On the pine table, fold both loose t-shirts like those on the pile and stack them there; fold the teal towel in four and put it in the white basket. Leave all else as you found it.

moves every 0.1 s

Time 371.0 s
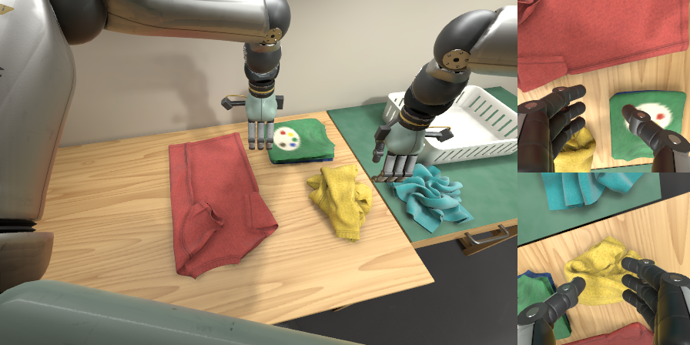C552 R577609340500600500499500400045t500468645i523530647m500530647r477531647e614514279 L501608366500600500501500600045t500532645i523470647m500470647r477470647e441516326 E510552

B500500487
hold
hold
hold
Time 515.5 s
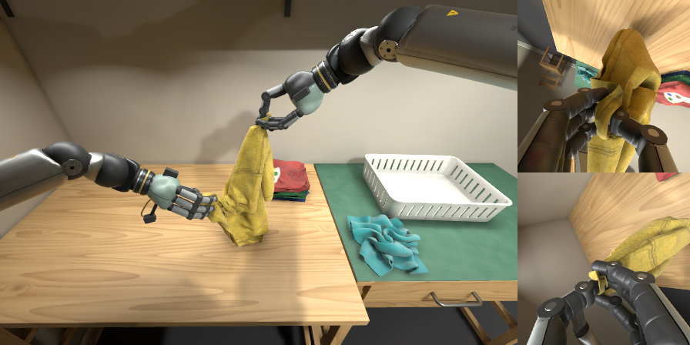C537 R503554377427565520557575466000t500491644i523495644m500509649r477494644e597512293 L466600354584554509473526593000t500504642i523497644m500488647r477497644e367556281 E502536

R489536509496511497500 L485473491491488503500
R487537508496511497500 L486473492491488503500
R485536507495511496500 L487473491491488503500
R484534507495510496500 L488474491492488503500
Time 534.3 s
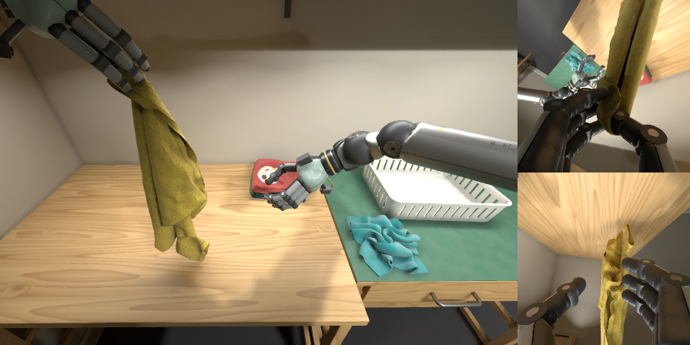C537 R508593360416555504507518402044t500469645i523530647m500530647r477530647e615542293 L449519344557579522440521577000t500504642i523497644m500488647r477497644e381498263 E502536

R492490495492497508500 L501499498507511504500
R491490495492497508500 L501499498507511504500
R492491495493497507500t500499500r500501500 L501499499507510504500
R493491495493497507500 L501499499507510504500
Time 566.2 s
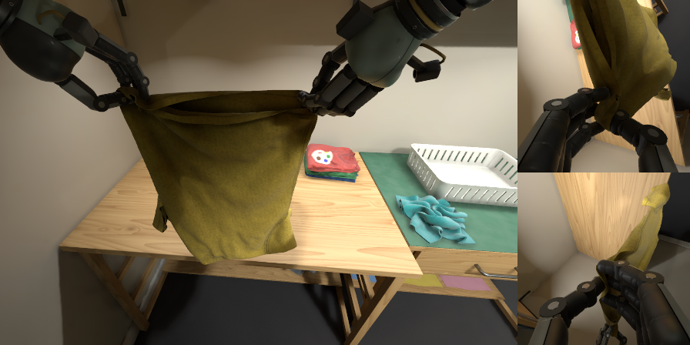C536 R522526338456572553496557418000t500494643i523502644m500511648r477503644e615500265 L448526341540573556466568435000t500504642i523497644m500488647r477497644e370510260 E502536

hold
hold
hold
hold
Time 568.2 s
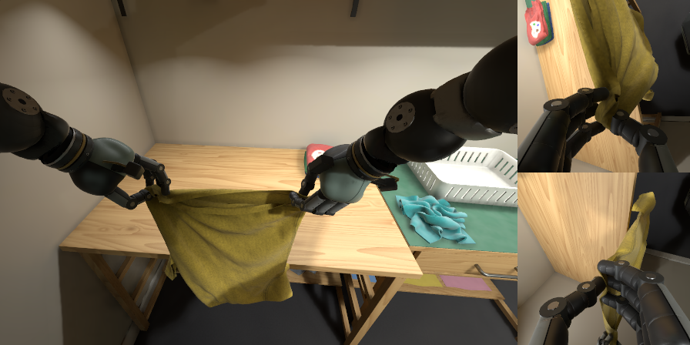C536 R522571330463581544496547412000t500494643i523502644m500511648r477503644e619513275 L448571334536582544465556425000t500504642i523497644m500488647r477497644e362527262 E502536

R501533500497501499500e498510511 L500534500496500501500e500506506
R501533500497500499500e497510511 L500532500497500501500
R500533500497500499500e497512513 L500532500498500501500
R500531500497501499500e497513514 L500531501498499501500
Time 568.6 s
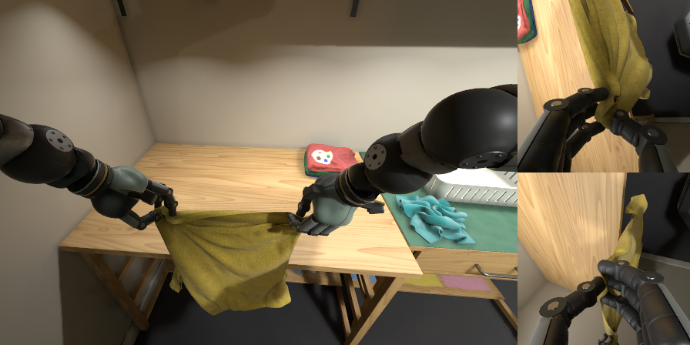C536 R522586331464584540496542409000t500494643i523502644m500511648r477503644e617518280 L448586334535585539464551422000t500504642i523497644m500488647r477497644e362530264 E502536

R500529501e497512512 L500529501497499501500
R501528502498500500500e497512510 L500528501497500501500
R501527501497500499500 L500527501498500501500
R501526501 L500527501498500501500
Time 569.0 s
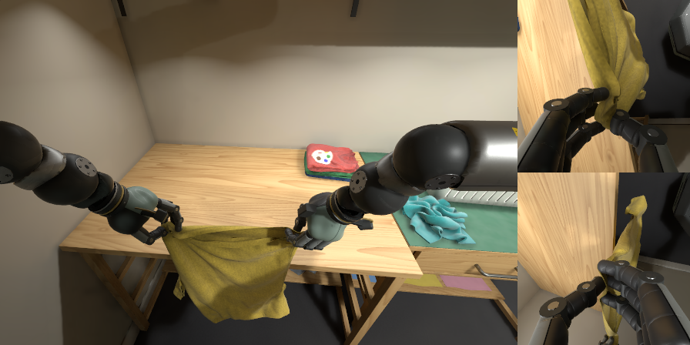C537 R522601332466586537496538408000t500494643i523502644m500511648r477503644e616523285 L448601335533587535464546419000t500504642i523497644m500488647r477497644e363533268 E502536

R500525500498501499500 L500525501498500500500
R501524500 L500524501498499500500
R501523501498500500500 L500523501498499501500
R501521501498500500500 L500521500498500501500
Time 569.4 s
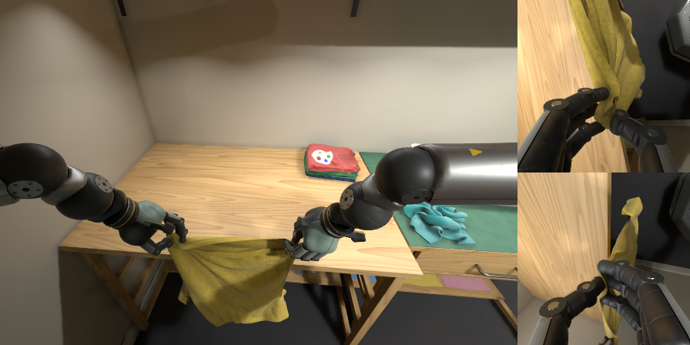C537 R522613333467588534496535406000t500494643i523502644m500511648r477503644e615529289 L448613336533589532464543417000t500504642i523497644m500488647r477497644e364536272 E502536

R501512500 L500512500
R500503498
R500499498
hold
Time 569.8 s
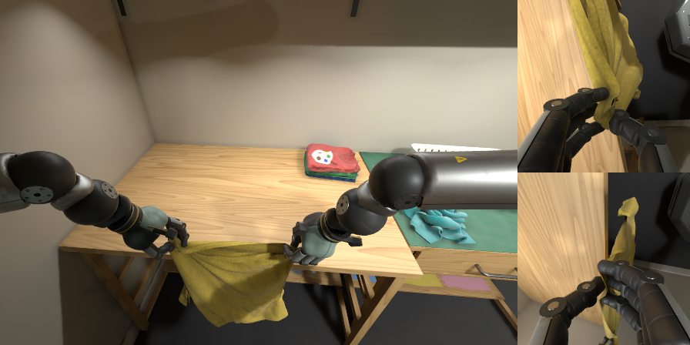C537 R522616333467588534496534406000t500494643i523502644m500511648r477503644e614531290 L448616336533589531464543417000t500504642i523497644m500488647r477497644e364537273 E502536

hold
hold
R501499499 E500502
E500517
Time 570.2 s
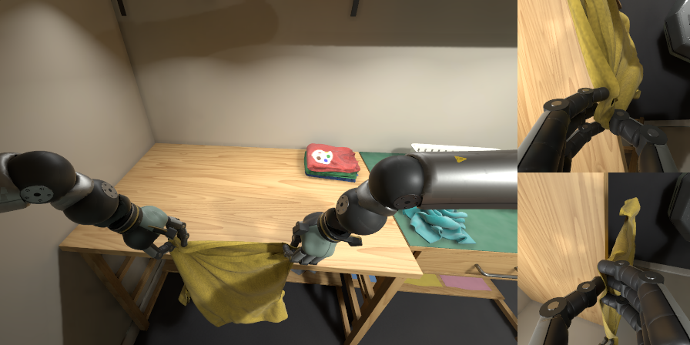C537 R522616333467588534496534406000t500494643i523502644m500511648r477503644e614531290 L448616336533589532464543417000t500504642i523497644m500488647r477497644e364537273 E502536

E500541
E500560
E500560
E500541
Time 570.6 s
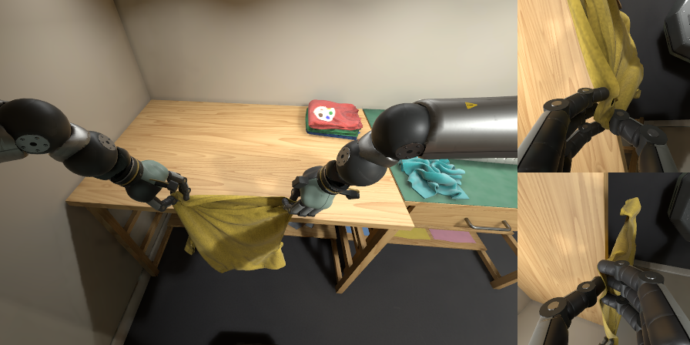C548 R522612335467588534496534406000t500494643i523502644m500511648r477503644e614527293 L448611339533589532464543417000t500504642i523497644m500488647r477497644e364533275 E502548

hold
hold
hold
hold
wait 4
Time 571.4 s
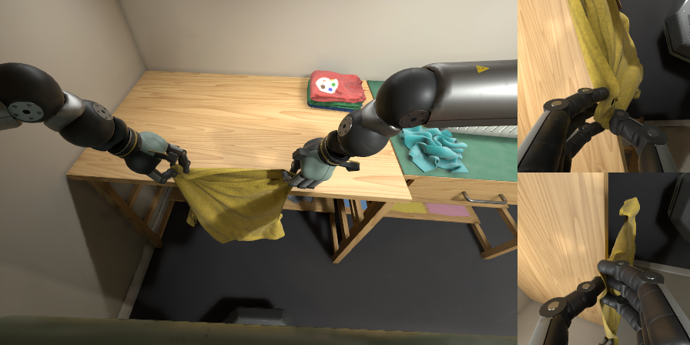C552 R522610336467588534496534406000t500494643i523502644m500511648r477503644e614525294 L448610340533589532464543417000t500504642i523497644m500488647r477497644e364531276 E502552

R501504504499500499500 L501504503499500501500
R501510508 L501510508
R501513510499500500500 L500513511498500501500e508497513
R501514510499500500500e495505506 L500513510e508498512
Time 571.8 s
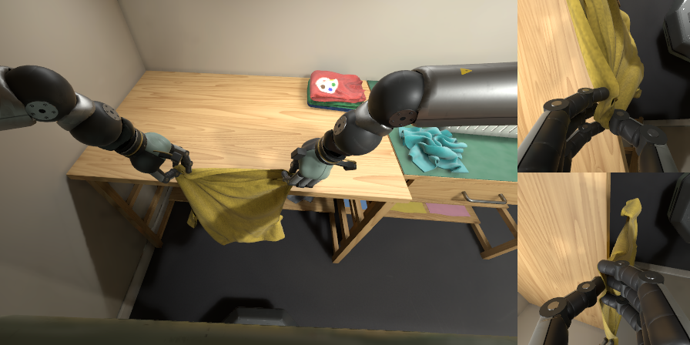C552 R522614340468589532496533406000t500494643i523502644m500511648r477503644e613527296 L448614343532590530463540416000t500504642i523497644m500488647r477497644e367530280 E502552

R501514510498501499500 L501513509499500501500e508500513
R501514510 L501515509499499501500e508502514
R501515511499500500500 L500515511498499501500e509502515
R502515512498500499500 L501515512
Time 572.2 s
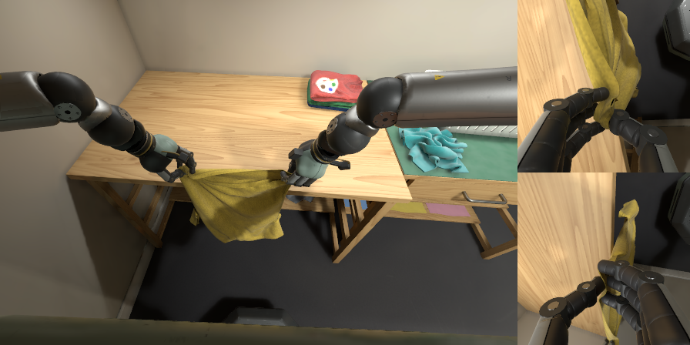C552 R522620344469590531496531405000t500494643i523502644m500511648r477503644e610530299 L448620347530591528463538415000t500504642i523497644m500488647r477497644e370531286 E502552

R502515513 L501515512498500501500
R501514513498500499500 L500514513498500501500e509510515
R501512514 L500512514e509511514
R501510515499500500500 L501510514498500501500e509507514
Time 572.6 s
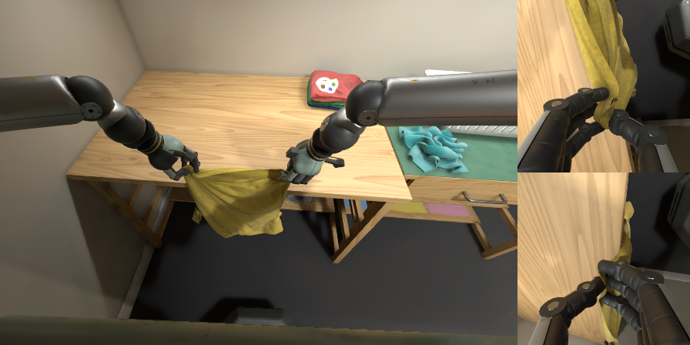C553 R522627351470591527496528404000t500494643i523502644m500511648r477503644e607533302 L448628354529592525463535414000t500504642i523497644m500488647r477497644e373534291 E502552

R501507516499501500500 L501506516e512503515
R501505517499501499500 L501505518e511502513
R501504519 L500504519501499501500e512501513
R501503521501500499500 L500503520e511501512
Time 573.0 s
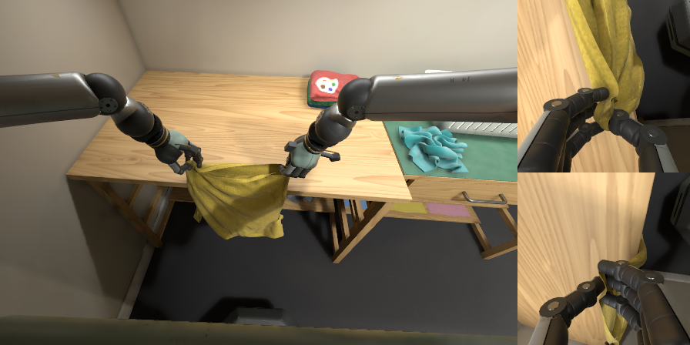C553 R522631359471592526496526404000t500494643i523502644m500511648r477503644e603535305 L449631362528593524463533413000t500504642i523497644m500488647r477497644e378535297 E502552

R501502522 L501502521e513501513
R501502521501500500500 L501502521e512501512
R501502522502500500500 L500501522501500501500e514501513
R501501522 L500501523502500501500e514502513
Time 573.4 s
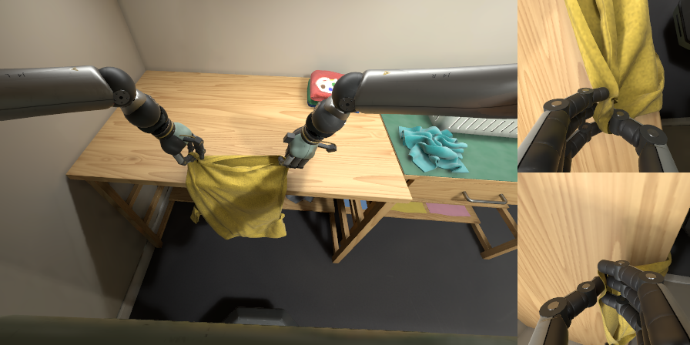C553 R523632368472592527496527404000t500494643i523502644m500511648r477503644e599536308 L449632371528593524463533413000t500504642i523497644m500488647r477497644e384535302 E502552

R500501522501501499500 L501501522e515503513
R501500523501501499500 L501501522e514504512
R501501521 L500501521501499501500e515503512
R501501521502500500500 L500500521502499501500e516502512
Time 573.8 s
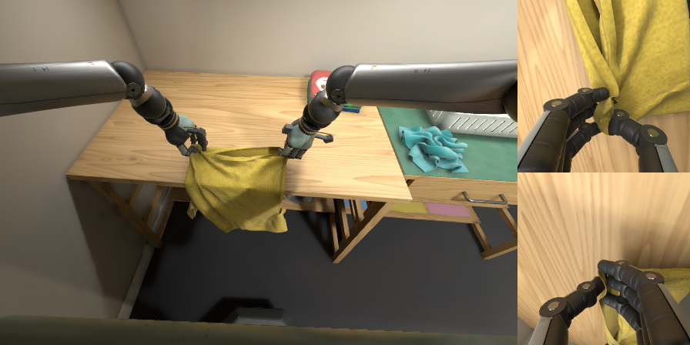C553 R523633379473592528496528404000t500494643i523502644m500511648r477503644e593537310 L449633382527593526463534414000t500504642i523497644m500488647r477497644e389537306 E502552

R501501520 L500500520
R501500519501500499500 L500500519
R500500519 L500500519
R500500518 L501501518501500501500
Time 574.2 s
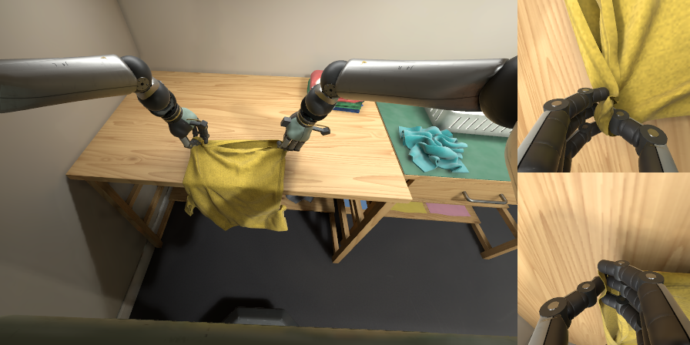C553 R523633387473592529496529405000t500494643i523502644m500511648r477503644e587539313 L449633390526593527463535414000t500504642i523497644m500488647r477497644e395538311 E502552

R501501516501501500500 L500501517
R501501516 L500500516
R501500516501500499500 L501500515501500500500
R501499514 L501500513
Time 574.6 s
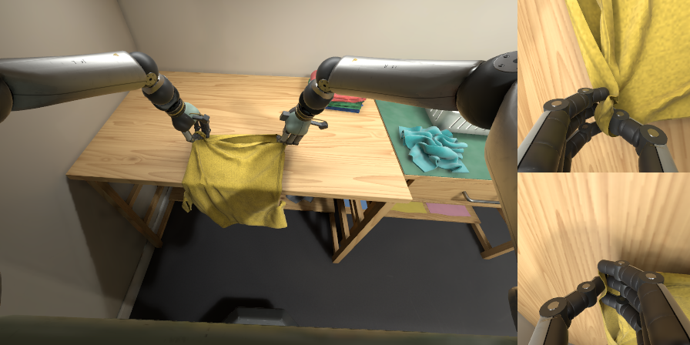C553 R523634396474592530496530405000t500494643i523502644m500511648r477503644e581541315 L449634399526593527463536414000t500504642i523497644m500488647r477497644e401540314 E502552

R501499508501500500500 L500499508
hold
hold
hold
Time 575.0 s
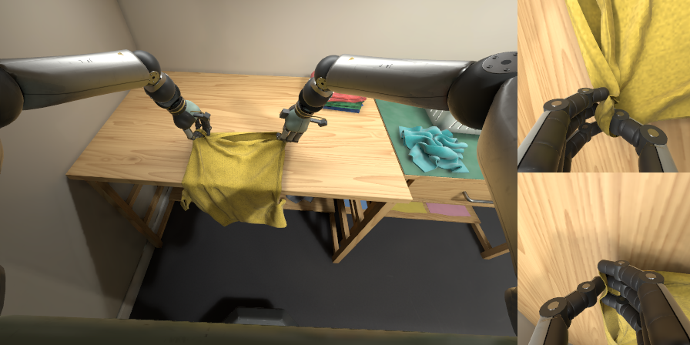C553 R523634398474592531496531405000t500494643i523502644m500511648r477503644e580541315 L449634401526593528463536415000t500504642i523497644m500488647r477497644e403540315 E502552

R500499499 L500499499501500500500
hold
R500500499
hold
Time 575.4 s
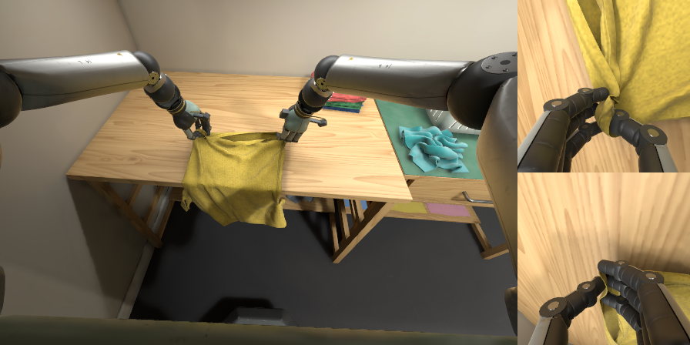C553 R523634398474592531496531405000t500494643i523502644m500511648r477503644e580541315 L449634401526592528463537415000t500504642i523497644m500488647r477497644e402540315 E502552

R501500499
hold
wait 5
B501500500
B508500500
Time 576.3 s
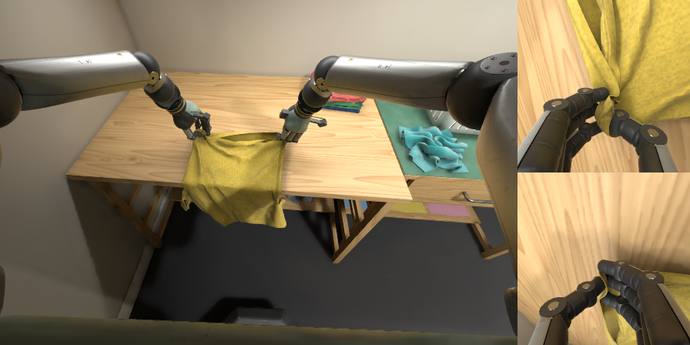C552 R523634398474591531496531405000t500494643i523502644m500511648r477503644e580542316 L449634401526592529463537415000t500504642i523497644m500488647r477497644e402540315 E502552

B519500500
B530500500
B538500500
B541500500
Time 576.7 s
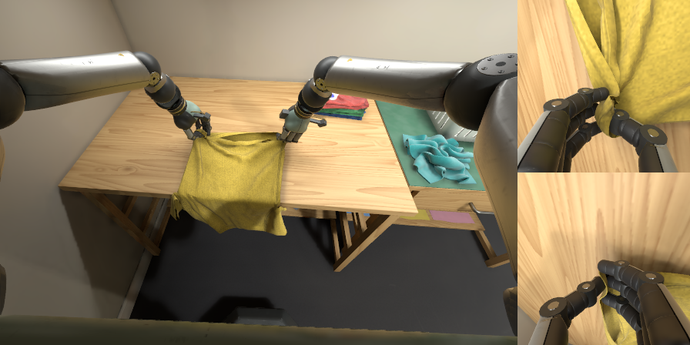C552 R523635399474592531496531405000t500494643i523502644m500511648r477503644e579542316 L449635402526592528463537415000t500504642i523497644m500488647r477497644e403541316 E502552

B539500500
B533500500
B525500500
B514500500
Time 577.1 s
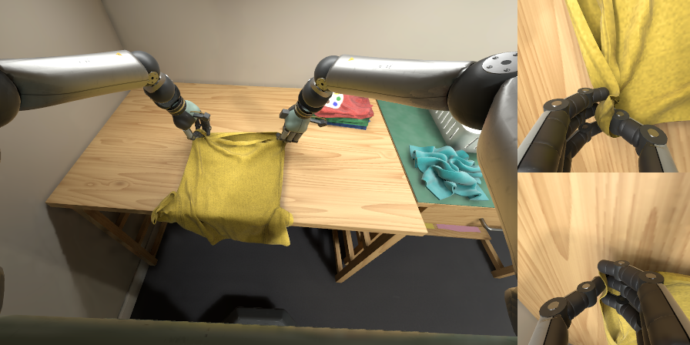C553 R523635398474592531496531405000t500494643i523502644m500511648r477503644e580541313 L449635400526592528463537415000t500504642i523497644m500488647r477497644e402540313 E502552

hold
hold
hold
hold
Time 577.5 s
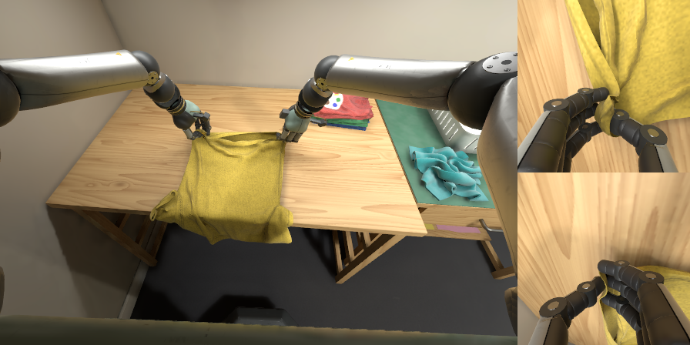C552 R523634398474591531496531405000t500494643i523502644m500511648r477503644e580541316 L449634401526592529463537415000t500504642i523497644m500488647r477497644e402540315 E502552

hold
hold
hold
hold
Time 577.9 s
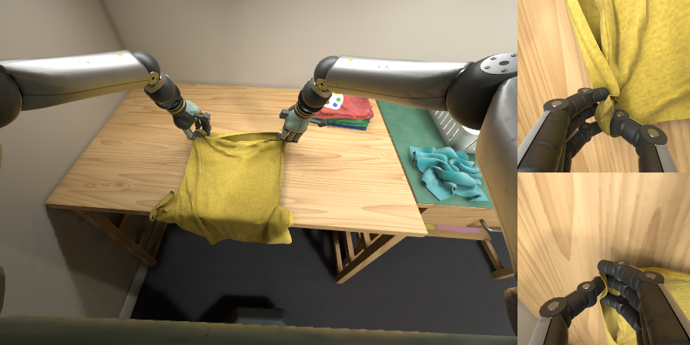C553 R523635398474592531496531405000t500494643i523502644m500511648r477503644e580542315 L449635401526592528463537415000t500504642i523497644m500488647r477497644e402540315 E502552

hold
hold
hold
hold
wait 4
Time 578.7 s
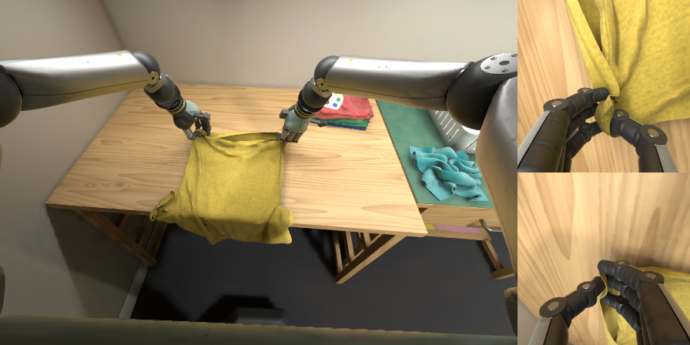C553 R523635398474592531496531405000t500494643i523502644m500511648r477503644e580541315 L449634401526592528463537415000t500504642i523497644m500488647r477497644e402540315 E502552

B503500500
B512501500
B523503500
B532504500
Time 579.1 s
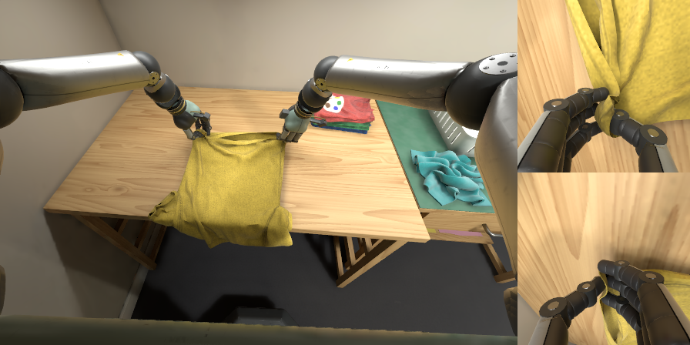C552 R523634399474591531496531405000t500494643i523502644m500511648r477503644e579542315 L449634402526592529463537415000t500504642i523497644m500488647r477497644e403541315 E502552

B539504500
B542505500
B541505500
B536504500
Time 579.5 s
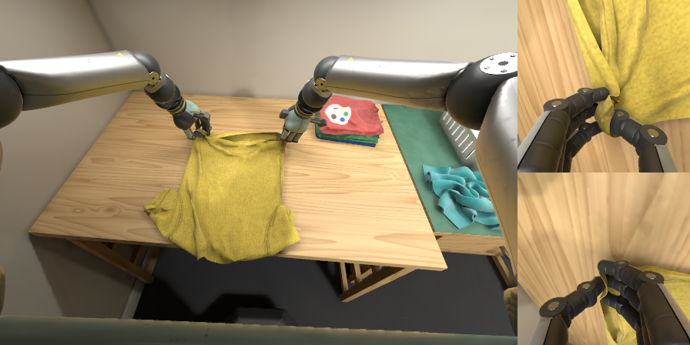C553 R523635398474592531496531405000t500494643i523502644m500511648r477503644e580542313 L449635401526592528463537415000t500504642i523497644m500488647r477497644e403540312 E502552

B529503501
B520502501
B509501500
hold
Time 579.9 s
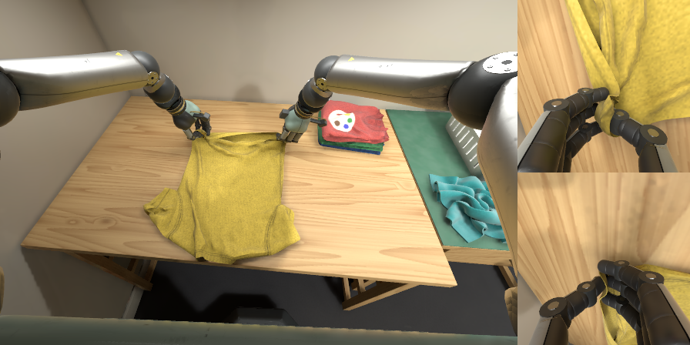C553 R523635397474592531496531405000t500494643i523502644m500511648r477503644e580541314 L449635400526592528463537415000t500504642i523497644m500488647r477497644e402540313 E502552

hold
hold
hold
hold
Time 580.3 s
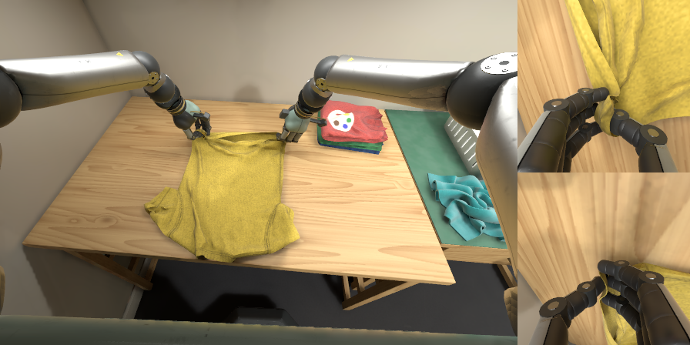C553 R523634398474591531496531405000t500494643i523502644m500511648r477503644e580542316 L449634401526592529463537415000t500504642i523497644m500488647r477497644e402540315 E502552

hold
hold
hold
hold
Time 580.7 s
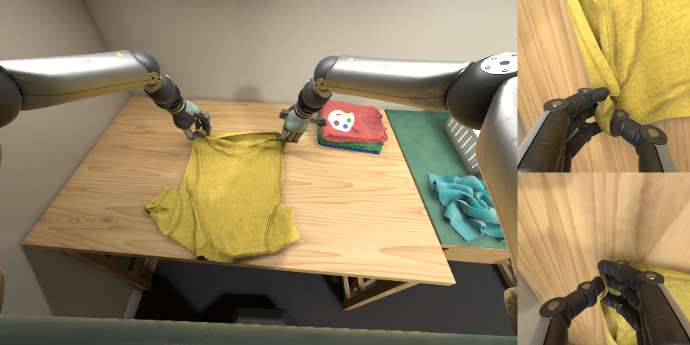C553 R523634398474591531496531405000t500494643i523502644m500511648r477503644e580541316 L449634401526592529463537415000t500504642i523497644m500488647r477497644e402540315 E502552

hold
hold
R501503501498501497500 L501503501499498502500
R501506504497502495500 L501506503497497503500
R500508505497502495500 L500508505496496504500
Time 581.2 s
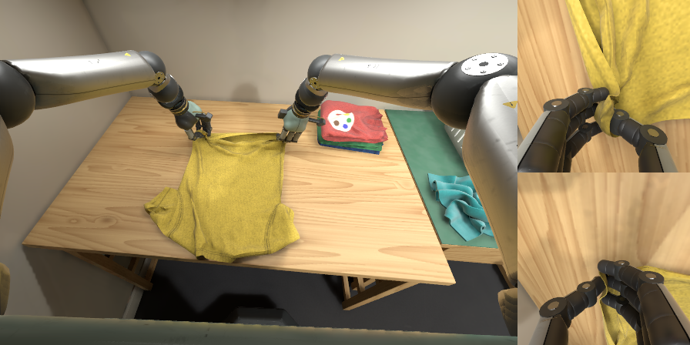C553 R523637400479593528496528404000t500494643i523502644m500511648r477503644e575542317 L449637403522594526464533413000t500504642i523497644m500488647r477497644e406541316 E502552

R501508505497502494500 L501508506496496504500
R500506505497501494500 L501507505497496505500
R500504504498501495500 L501506503498497504500
R500502501499501497500t500505498i500502501m500492497r500502501 L500503501t500497499i500498500m500508497r500498500
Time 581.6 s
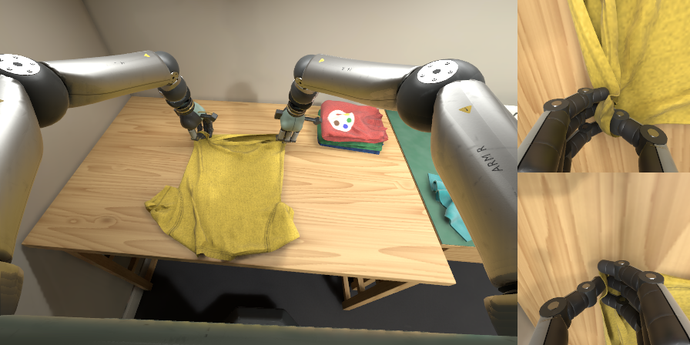C553 R523640402486596525496524403000t500494643i523502644m500511648r477503644e564545318 L449640405516596523467527410000t500504642i523497644m500488647r477497644e415543320 E502552

Rt500498500i500506502m500497498r500506502 L500500500t500504502i500494502m500504499r500494502
Rt500493502i500509503m500501499r500508503 Lt500509503i500492502m500501499r500491502
Rt500492502r500508502 L501498498500500501500t500509503i500493502m500501499
Rt500493502r500505501 Lt500509502i500495501
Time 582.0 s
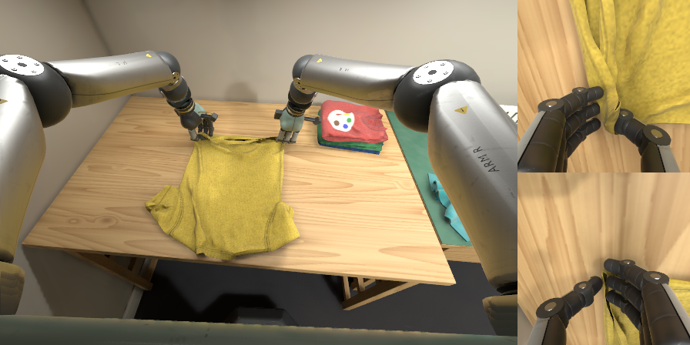C553 R523640402487596525496524403004t500489644i523509646m500511647r477510647e563545318 L449640405515596523467527410004t500510644i523491646m500489647r477490646e416544320 E502552

Rt500497501r500502500 L501499499t500504501
Rt500495500i500505500m500504500r500504500 L500499499t500505500i500495500m500496500r500496500
Li500496500
Rt500497500
